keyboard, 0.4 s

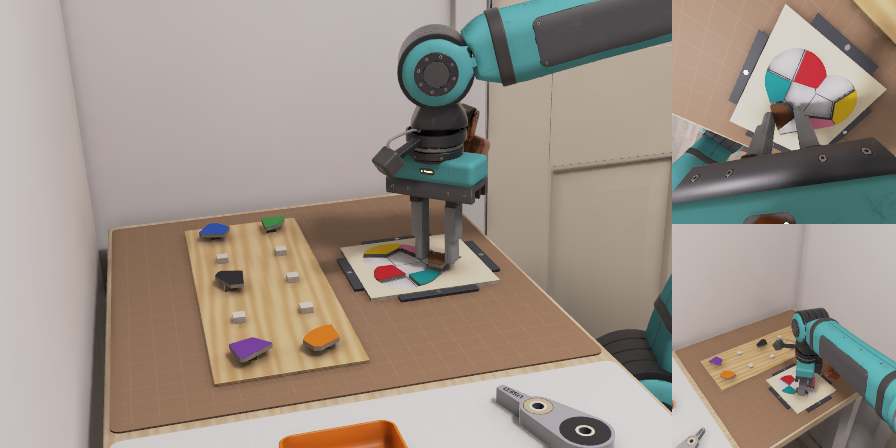R 102 431 1009, 0 100 0, -85 0 53, 28. Camera 457, -2 36 93, 100 5 0

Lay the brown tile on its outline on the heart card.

> a2 f6 w1 e1 x3
